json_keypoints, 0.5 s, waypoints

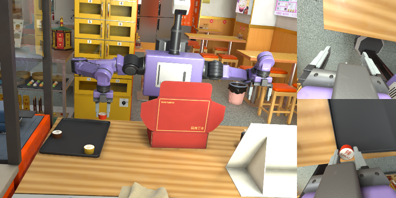R 375 -371 66, 0 0 -100, 5 -100 0, 42. L 246 460 164, 0 1 -100, 0 -100 -1, 94. Base. Camera 1809 -247 650, -94 7 -32, 4 100 8
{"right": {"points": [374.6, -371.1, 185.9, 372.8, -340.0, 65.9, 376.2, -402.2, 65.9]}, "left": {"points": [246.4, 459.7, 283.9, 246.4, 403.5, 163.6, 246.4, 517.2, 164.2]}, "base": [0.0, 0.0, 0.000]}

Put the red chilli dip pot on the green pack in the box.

{"right": {"points": [387.9, -330.8, 234.0, 386.0, -302.6, 114.0, 389.1, -358.9, 114.0]}, "left": {"points": [246.6, 459.3, 284.0, 246.6, 403.1, 163.7, 246.6, 516.8, 164.4]}}
